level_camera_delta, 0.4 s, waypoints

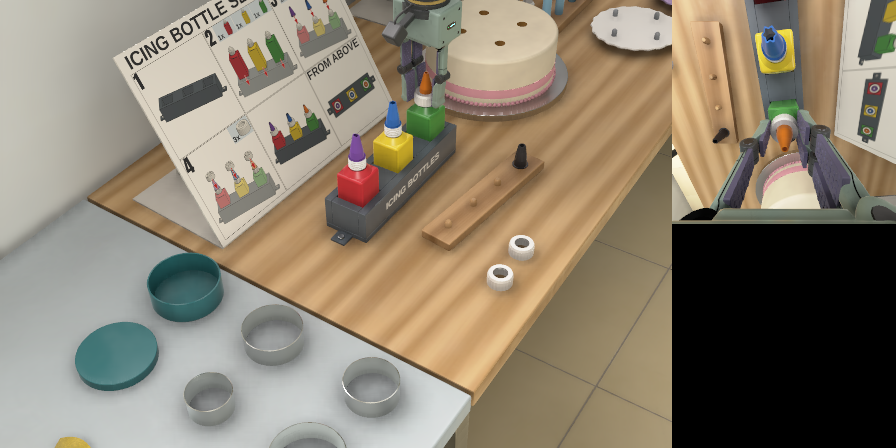R 94 743 1126, 0 100 0, -74 0 68, 32. Base. Camera 869, -4 66 75, 100 5 0

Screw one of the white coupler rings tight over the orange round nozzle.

R500500501500501500528 B500500500
